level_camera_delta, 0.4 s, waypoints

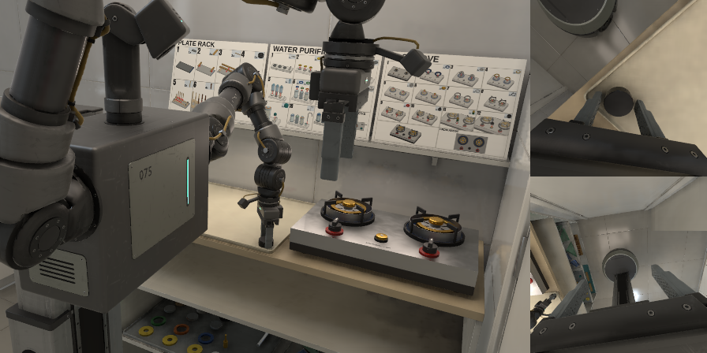R 107 152 577, 0 100 0, -34 0 -94, 110. L 35 609 1269, 0 100 0, -21 0 98, 58. Base. Camera 631, 2 30 95, 100 -5 0

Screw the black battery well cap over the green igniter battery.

R500499500 L500500500500500500478 B500500500
